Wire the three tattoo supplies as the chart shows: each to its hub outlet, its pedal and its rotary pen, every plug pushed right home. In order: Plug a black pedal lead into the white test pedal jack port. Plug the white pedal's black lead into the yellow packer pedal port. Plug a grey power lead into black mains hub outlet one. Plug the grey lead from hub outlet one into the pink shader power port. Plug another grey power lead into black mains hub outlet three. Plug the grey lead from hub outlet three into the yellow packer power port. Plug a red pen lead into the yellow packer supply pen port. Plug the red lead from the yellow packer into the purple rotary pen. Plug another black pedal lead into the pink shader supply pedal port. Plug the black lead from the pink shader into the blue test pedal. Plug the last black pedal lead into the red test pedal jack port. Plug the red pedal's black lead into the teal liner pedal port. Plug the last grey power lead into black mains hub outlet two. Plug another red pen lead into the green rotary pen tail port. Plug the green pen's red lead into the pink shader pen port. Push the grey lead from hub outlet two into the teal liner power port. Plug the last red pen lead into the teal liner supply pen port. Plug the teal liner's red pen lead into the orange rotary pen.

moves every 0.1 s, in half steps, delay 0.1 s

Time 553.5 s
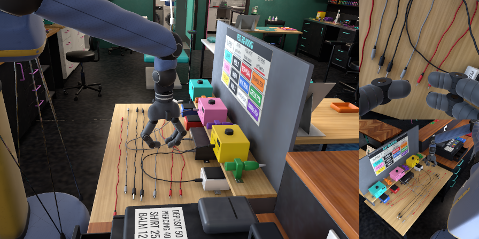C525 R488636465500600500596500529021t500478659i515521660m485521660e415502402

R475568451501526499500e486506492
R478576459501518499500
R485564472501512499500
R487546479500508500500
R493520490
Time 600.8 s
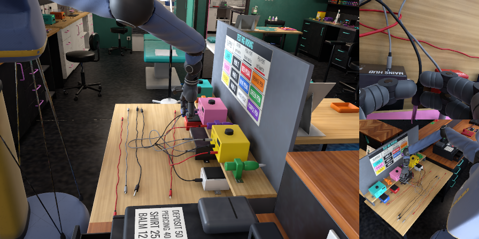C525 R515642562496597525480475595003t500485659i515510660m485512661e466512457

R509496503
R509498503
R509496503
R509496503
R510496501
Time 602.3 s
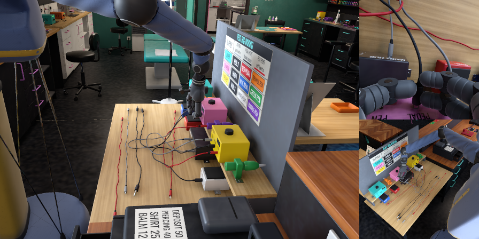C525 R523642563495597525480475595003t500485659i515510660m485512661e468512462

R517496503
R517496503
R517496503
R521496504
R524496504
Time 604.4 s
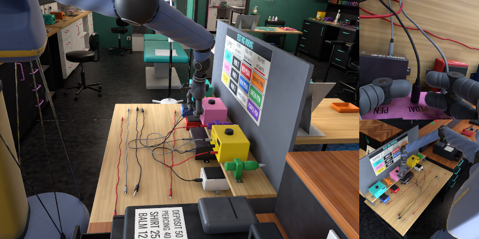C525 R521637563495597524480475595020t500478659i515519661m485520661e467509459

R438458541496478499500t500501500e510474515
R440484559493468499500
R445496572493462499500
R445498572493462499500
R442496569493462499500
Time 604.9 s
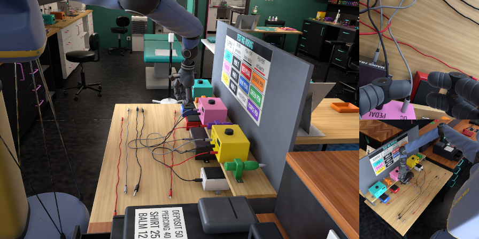C525 R506630575492598519456480587020t500478659i515520661m485521660e472505469

R442496569494462497500e527492570
R440496567494462497500e527494576
R440498567494462497500e524494576
R442498569496464496500e522496577
R443496570494464494500
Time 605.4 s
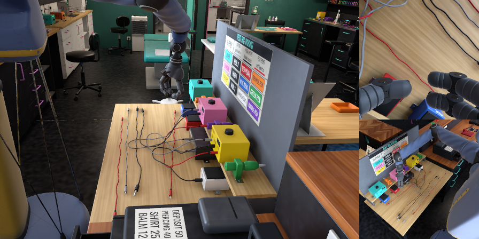C525 R490630595490599510425486565020t500478659i515520661m485521660e479503488

R442498569494462494500
R442496569496462496500
R443498567497462494500
R442498566497464494500e510494585
R440498567497464494500e507492585
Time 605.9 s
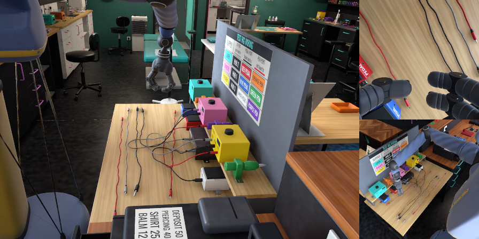C525 R476630611492600504408492539020t500478659i515520661m485521660e482501511

R440502567497462494500e504496588
R440514567497464494500e500508589
R442524566500466494500e497516586
R444542563500468494500
R447562555500472494500
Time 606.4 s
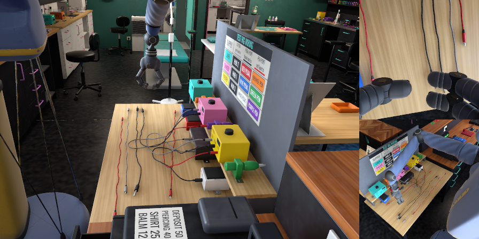C525 R460636630497600500400497503020t500478659i515520661m485521660e482504535

R457570547501478496500
R465576536500484497500
R475566523501488499500
R482546516501494499500
R490522510e496514513
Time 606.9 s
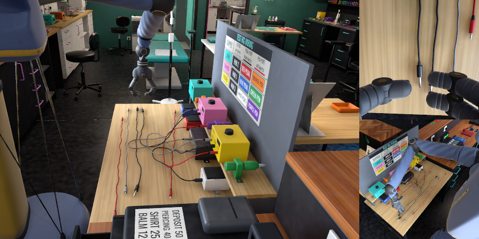C525 R452653638499600499401499489020t500478659i515520661m485521660e479516548

R494506503501500499500
hold
hold
hold
hold
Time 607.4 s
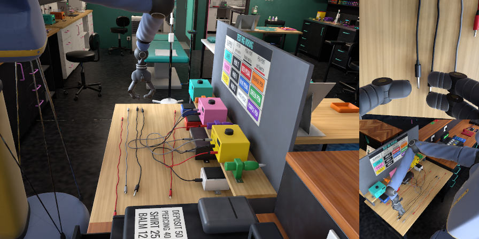C525 R451655639500600500401500489020t500478659i515520661m485521660e479516548

R497498503
R499498504
hold
hold
hold
R497514497500496500500i500499499m500499500
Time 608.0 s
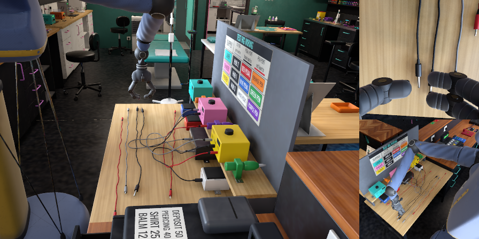C525 R452655640500600500401500488020t500478659i515520661m485521660e479516549

R500532494499494501500
R500554492500492503500
R503564491501490504500
R501564490500492503500
R500552494499494501500
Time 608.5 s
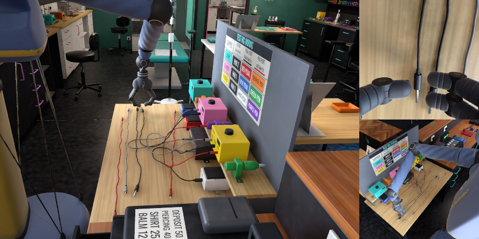C525 R452670637497600499402496481019t500478659i515520660m485520660e477525548

R496538499e493522507
R499526501e494516506
R499512501e497508500
hold
hold
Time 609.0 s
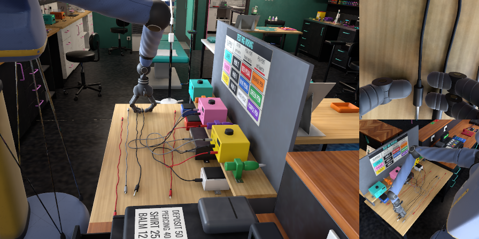C525 R452675637496600499402496480018t500478659i515520660m485519660e476528550

hold
hold
R496498501500500500500t500504500i500496500m500496500
Rt500505500i500495500
Rm500496500
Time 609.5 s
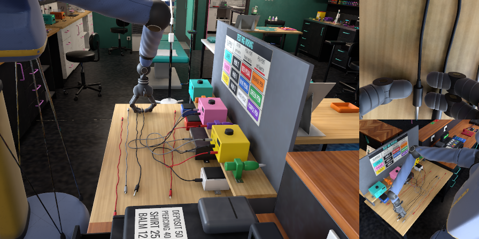C525 R452675637496600499402496480013t500481659i515517660m485517659e476528549

Rt500504500i500495500m500496500
Rt500503500i500495500m500496501
Rt500499500i500495500m500496501
Ri500495500m500501500
Rt500500499i500499500m500499500
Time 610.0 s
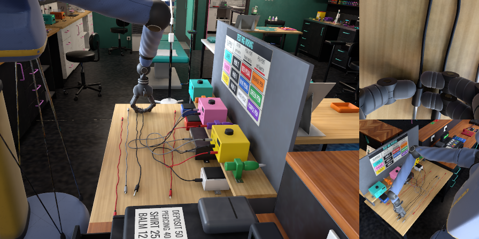C525 R452675637496600499402496480006t500483659i515510660m485513660e476528549

Rt500504498i500499499m500497499
hold
R499498501t500504499i500499499m500497499
R499488501t500504498i500498498m500496498
R499476501500504500500t500505498i500497498
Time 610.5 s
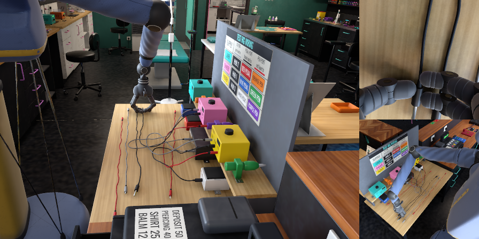C525 R452674637496600499402496481004t500484658i515510660m485513660e476528549

R500466500501514499500m500495498
R503462500501524499500t500506497i500496498
R504460501500532500500
R506460500500536500500t500507497i500495498m500494497
R504462501501538499500
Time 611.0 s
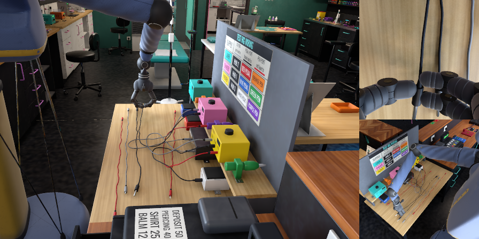C525 R453665637497600501400497503004t500485659i515510660m485513660e478525544

R506464500501540499500t500508496m500492496e505490480
R508468500500540500500i500494497
R511470500500540500500t500509495m500491496
R514474500499540499500
R518478498500540497500t500510494i500493496m500490495
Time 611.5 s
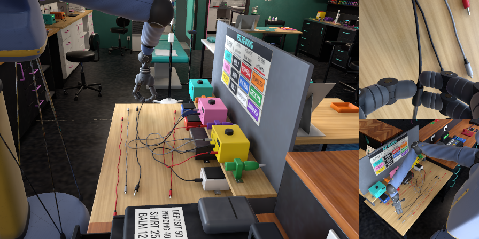C525 R457656637499600502410498543003t500485659i515509660m485513661e479524539

R521484498501540499500
R525486497501540499500
R530490498499538499500t500511493i500492495m500489494
R531494500499538499500
R533496498500540497500t500512493i500491495m500488494e500506492
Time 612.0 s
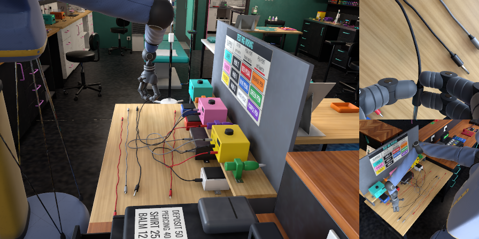C525 R465655636501600503431499573003t500485659i515509660m485513661e479525535

R534498497500540497500e500506489
R534496497500540497500t500513492i500490494e498508490
R533498498500540497500e498508493
R535502498500538497500t500514491m500487493
R535506498500538500500
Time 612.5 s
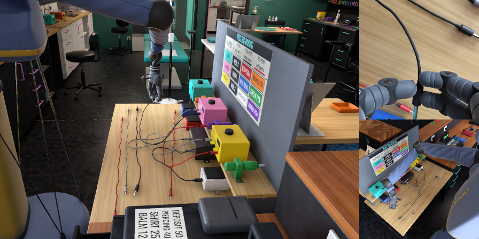C525 R474655635503600502459500591003t500485659i515509660m485513661e479527534

R542516499500538500500
R547530501500536497500
R548554502500524497500
R544570504500510497500
R543560505
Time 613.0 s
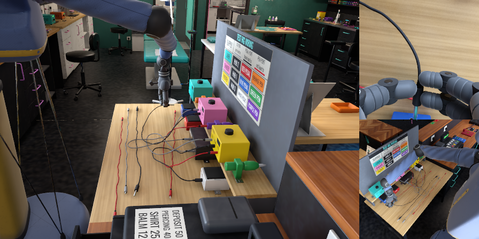C525 R487666635504600500484500599003t500485659i515509660m485513661e476535536

R537536505e493514518
R521512504501500499500
R506500503
hold
hold
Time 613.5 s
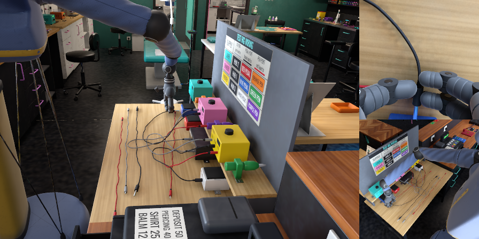C525 R493672635504600501484500599003t500485659i515509660m485513661e475537538

hold
R501498501
R503498500
R506498500
R506498500
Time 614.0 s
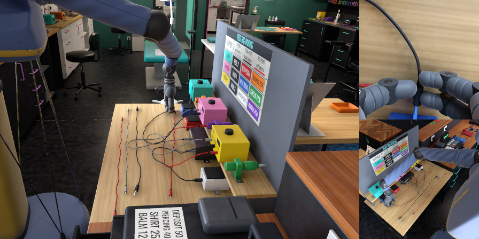C525 R494672635504600501484500599003t500485659i515509660m485513661e475537538

R507498501499500501500
R509498503
R509498503
R509496503
R509496503
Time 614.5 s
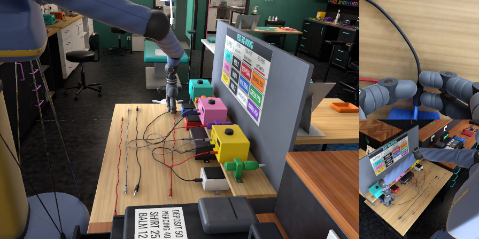C525 R496672635503600500484500599003t500485659i515509660m485513661e475537540

R509496503
R509496503
R509496503
R511496503
R513496504
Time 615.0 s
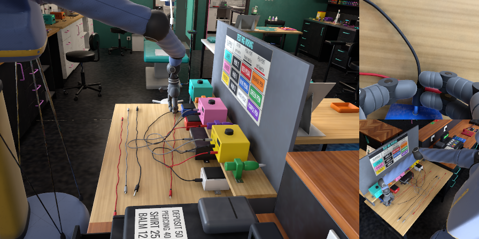C525 R499672636503600500484500599003t500485659i515509660m485513661e475537541

R513498504
R511496503
R514496503
R518496504
R520496503
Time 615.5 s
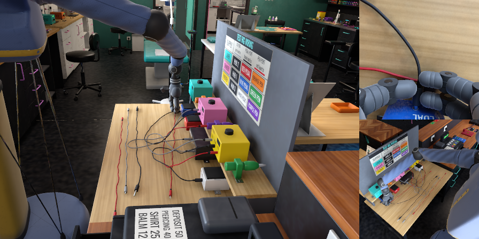C525 R502672636503600500484500599003t500485659i515509660m485512661e475537542

R517496503
R517494503
R514494503
R518494504
R523494502
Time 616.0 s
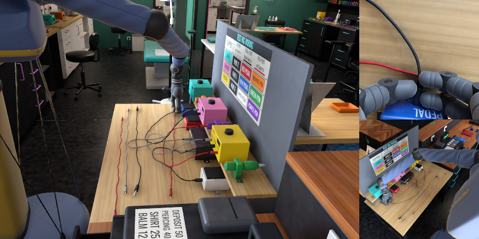C525 R503672636503600500484500599003t500485659i515509660m485512661e475537543

R525494502
R499498501
hold
hold
R499496501
